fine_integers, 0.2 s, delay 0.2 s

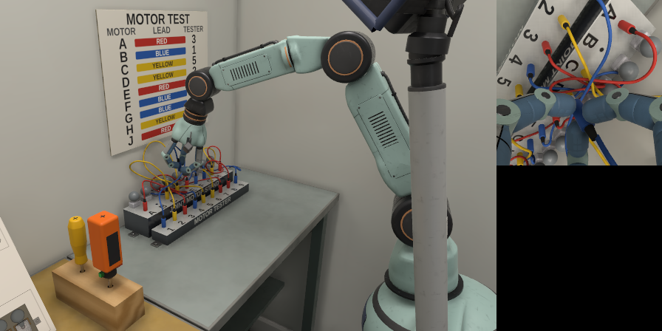R 572 95 177, 32 4 -95, 94 11 33, 9, tips 0 -12 141, 11 5 132, -12 5 132. Base. Camera -106 853 587, 48 -79 -37, -85 -53 3
57211,9492,17662,19268,21636,3621,899,0,-1209,14125,1129,520,13206,-1185,523,13197,0,0,0

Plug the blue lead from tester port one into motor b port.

61834,13352,15091,19443,19643,4818,0,0,-839,13968,-166,116,12324,116,124,12316,-4,0,0
